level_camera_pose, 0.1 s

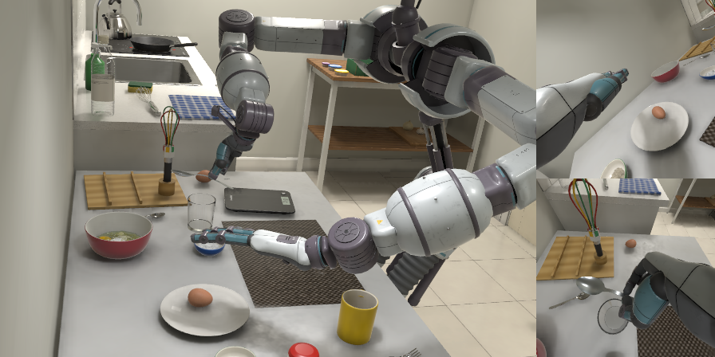R -92 668 1614, -40 89 -21, 4 25 97, 0, tips 24 44 133, 28 67 135, 9 55 81. L 21 667 1085, -47 88 11, 85 48 -20, 35, tips 73 -128 92, 38 -177 119, 6 -190 125. Base. Camera 808, 4 37 93, 99 -11 0
R477667654460589479504525597000t500500500i500500500m500500500 L505667521453588511585548480035t500500500i500500500m500500500 B500500500

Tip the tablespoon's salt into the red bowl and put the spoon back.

R483669665459590488502514599000t500504498i501496498 Li500501500m500501500
